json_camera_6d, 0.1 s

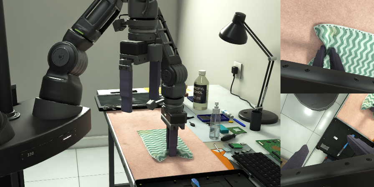R 2 16 817, -1 96 27, 54 -22 81, 110. L 104 192 1147, -1 96 26, -22 -26 94, 16. Camera 514, 1 -96 -27
{"right": {"position": [0.002, 0.016, 0.817], "rotation": [-0.844, -0.157, 0.512, 0.536, -0.222, 0.815], "gripper": 0.110}, "left": {"position": [0.104, 0.192, 1.147], "rotation": [-0.976, 0.049, -0.212, -0.217, -0.260, 0.941], "gripper": 0.016}}

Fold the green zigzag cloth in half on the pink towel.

{"right": {"position": [0.002, 0.016, 0.817], "rotation": [-0.844, -0.156, 0.513, 0.536, -0.223, 0.815], "gripper": 0.110}, "left": {"position": [0.104, 0.193, 1.148], "rotation": [-0.974, 0.051, -0.220, -0.226, -0.259, 0.939], "gripper": 0.008}}
